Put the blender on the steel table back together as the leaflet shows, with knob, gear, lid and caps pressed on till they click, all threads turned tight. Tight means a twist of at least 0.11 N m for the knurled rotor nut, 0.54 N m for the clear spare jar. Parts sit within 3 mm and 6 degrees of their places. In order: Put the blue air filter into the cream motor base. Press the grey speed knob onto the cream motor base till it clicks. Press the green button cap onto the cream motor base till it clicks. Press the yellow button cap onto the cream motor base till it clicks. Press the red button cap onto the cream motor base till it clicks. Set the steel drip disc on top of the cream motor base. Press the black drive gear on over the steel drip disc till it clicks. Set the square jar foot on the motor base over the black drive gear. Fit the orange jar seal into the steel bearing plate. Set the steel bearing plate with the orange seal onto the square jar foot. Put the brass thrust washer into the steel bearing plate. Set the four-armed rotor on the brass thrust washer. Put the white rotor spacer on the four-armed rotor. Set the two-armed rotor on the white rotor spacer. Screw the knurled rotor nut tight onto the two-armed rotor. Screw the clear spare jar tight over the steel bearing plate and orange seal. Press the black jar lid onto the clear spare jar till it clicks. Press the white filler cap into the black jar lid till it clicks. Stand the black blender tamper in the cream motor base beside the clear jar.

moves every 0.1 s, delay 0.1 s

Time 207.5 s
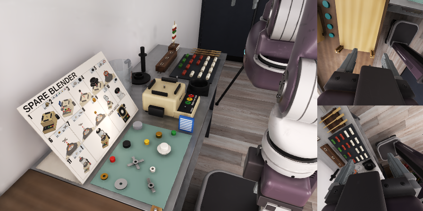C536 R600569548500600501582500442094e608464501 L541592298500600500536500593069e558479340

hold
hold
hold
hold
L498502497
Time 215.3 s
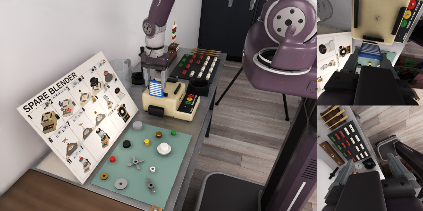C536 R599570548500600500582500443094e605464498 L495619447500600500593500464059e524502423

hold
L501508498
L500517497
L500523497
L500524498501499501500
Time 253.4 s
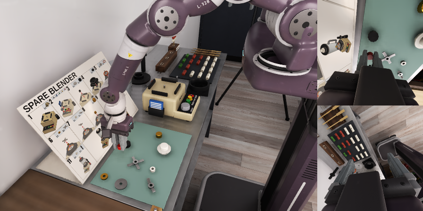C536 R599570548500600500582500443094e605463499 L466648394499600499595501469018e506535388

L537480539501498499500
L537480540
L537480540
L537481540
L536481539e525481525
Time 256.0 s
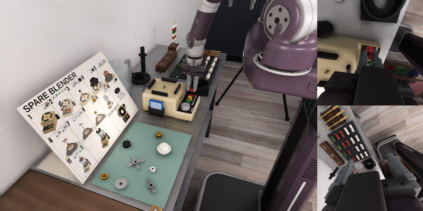C536 R599570548500600500582500443094e605464498 L536640472500600499594500465018e550523440

L500508499
L500506499
L501505498
L501504499
hold
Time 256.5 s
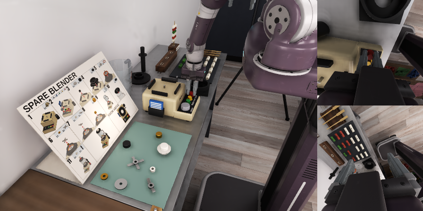C536 R599570548500600500582500443094e605464498 L536645472500600500594500465018e549527441

L500500499
hold
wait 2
L501503499
L501507499
L500508500
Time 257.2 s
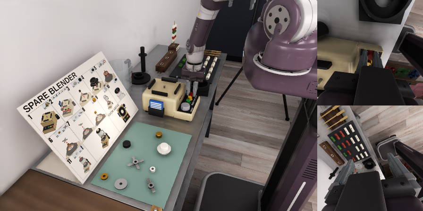C536 R599570548500600500582500443094e605464498 L536646472500600499594500465018e549528441

L501511500
hold
L501511500
hold
hold
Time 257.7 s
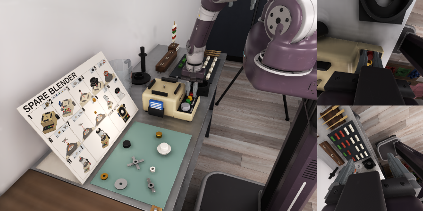C536 R599570547500600500582500443094e605464499 L536647472499600499594500466018e549529441

L501507500
L501504500
L501501500
L501498500
L501498500501500500500
hold
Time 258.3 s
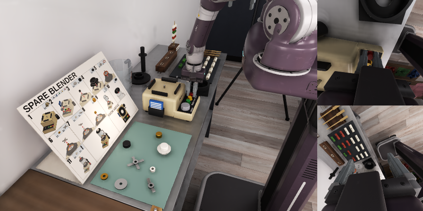C536 R599570548500600500582500443094e605464498 L536647472500600499594500466018e549529441

hold
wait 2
L501499500500500500510
L501499500500500500506
hold
hold
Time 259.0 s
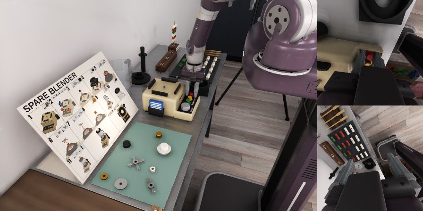C536 R599570548500600500582500443094e605464498 L536647472500600499594500466026e550529441

hold
hold
hold
L500490499
L500480499
L500471498
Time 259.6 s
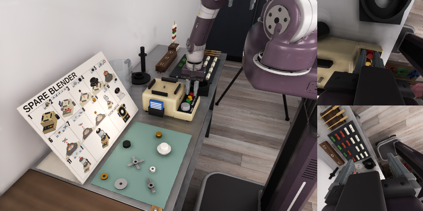C536 R599570548500600500582500443094e605464498 L536644472500600500594500466024e550527441

L499465495
L493463486500499500500
L485466474500498500500
L478479462500497499500
L473492454500495499525
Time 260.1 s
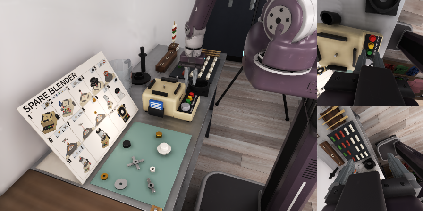C536 R599570548500600500582500443094e605464498 L531626465500600501595501467024e549510434

L471499450499494500500
L471501450499493501500
L472504451499492500500
L472508451499492500500
L471511451499491501500
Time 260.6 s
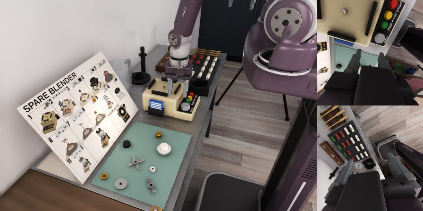C536 R599570548500600500582500443094e605464498 L516627439501600501598499479049e537506420

L472514451499491501500
Re500499500 L473515452499491500500e479513471
L472514452500491501500
L472514451500491501500
L472514451499491501500
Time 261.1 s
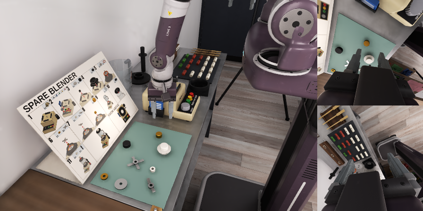C536 R599570548500600500582500443094e605464499 L502633416501600501600499494049e525511404

L472514452499491501500
L472514452499492501500
L471514451499493501500
L472514451499494500500
L472514452499495501500
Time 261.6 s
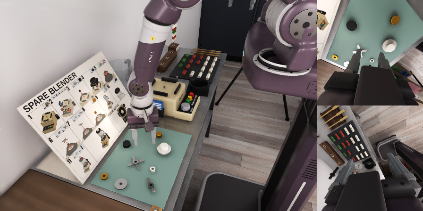C536 R599570548500600500582500443094e605464499 L485642388501600501599499510049e514520387

L472514452499496501500
L474514454499497501500
L477512458
L483509469499499501500
L489506480
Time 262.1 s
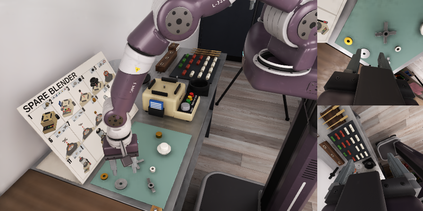C536 R598570548500600500582500443094e605464499 L471649364500600501599499516049e508532371

L494502489
hold
hold
hold
L501508500
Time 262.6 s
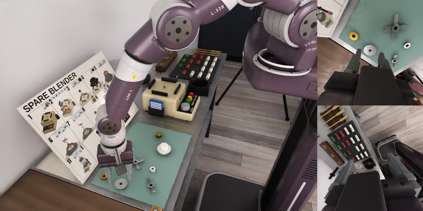C536 R599570548500600500582500443094e605464499 L469650360500600500599500516049e507535368

L501515500
L501517499
L501514499
L501508500
L501502500
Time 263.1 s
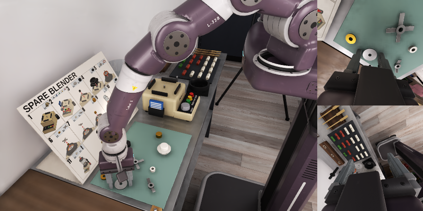C536 R598570548500600500582500443094e605464499 L469657360500600500599500516049e507542368

hold
hold
L500499500500500500460
L500499500500500500460
L501499500500500500461
hold
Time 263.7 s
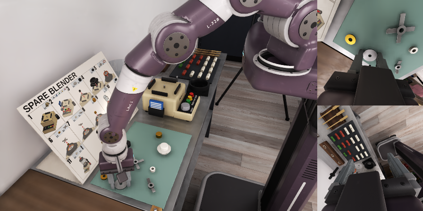C536 R598570548500600500582500443094e605464499 L469658360500600500599500516038e506542368

L501498500
L502492501
L503484506
L508481520500499500500
L512481534
L516482543501499499500
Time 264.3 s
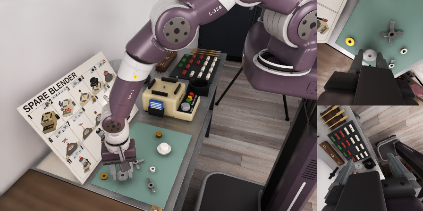C536 R599570547500600500582500443094e605464499 L470652364499600500599501517038e507536370

L517483547
L517483548
L517483549e511482532
L518483548500501500500e515485532
Re500501499 L518483548e513485531
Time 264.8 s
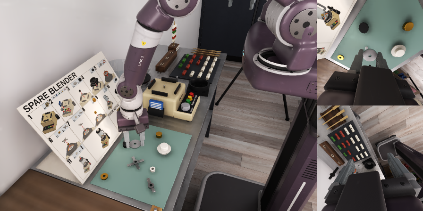C536 R598570548500600500582500443094e605463499 L479642392500600500598500518038e511524387

L517484549501501499500
L517484549501502499500
L517482548
L517483548501501500500
L517483548501501499500
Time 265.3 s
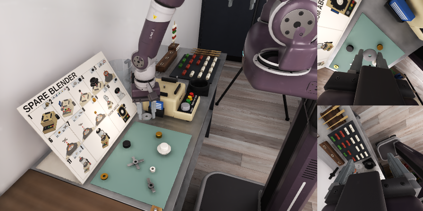C536 R599570548500600500582500443094e605464498 L488633419500600499599501515038e519516404

L517483548501501499500
L517483549
L517484549
L517485549
L516485548
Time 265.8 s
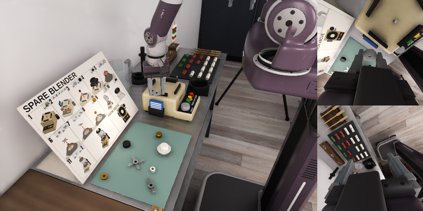C536 R599570548500600500582500443094e605464498 L497625446500600499599500514038e527511418

L515487545501499500500
L514488541501498500500
L511491531
L507494520500499500500
L503497509
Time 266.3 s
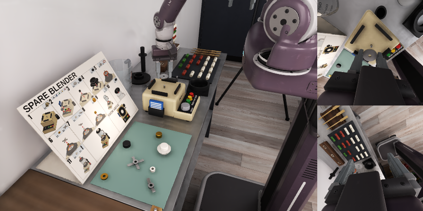C536 R599570548500600500582500443094e605464498 L504619466500600500599500516038e534511430

hold
hold
hold
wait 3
L500499498
hold
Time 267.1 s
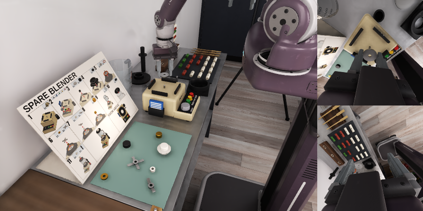C536 R599570548500600500582500443094e605464498 L504619469500600500599500516038e535511431

hold
hold
L501506498
L501515497
L501520497
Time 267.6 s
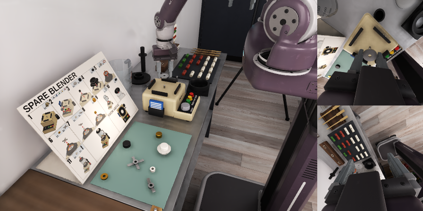C536 R599570548500600500582500443094e605464498 L505621468500600499599500516038e535512431

L501520497501500500500
L501515497
L501510498
L501507499
L501505499
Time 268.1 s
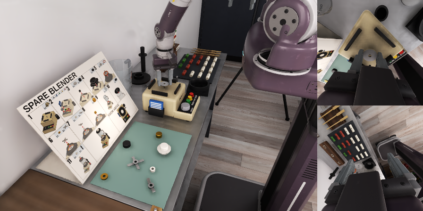C536 R599570548500600500582500443094e605464498 L505630467500600500599500516038e533519432

L500502499
hold
hold
L501499499
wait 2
L500502499
L500505499
